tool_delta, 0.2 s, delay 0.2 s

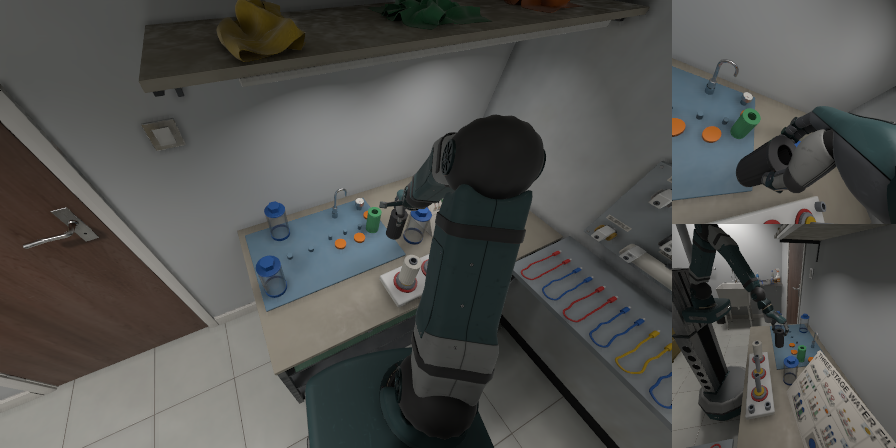R 213 650 603, -1 100 0, 16 0 99, 46, tips 15 15 124, 24 75 125, 7 77 126. Base. Head -10 49. Camera 893, 0 75 66, 100 0 0

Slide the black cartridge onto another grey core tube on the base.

R405470466500500521485t501521496i499490499m500489497 B500500500
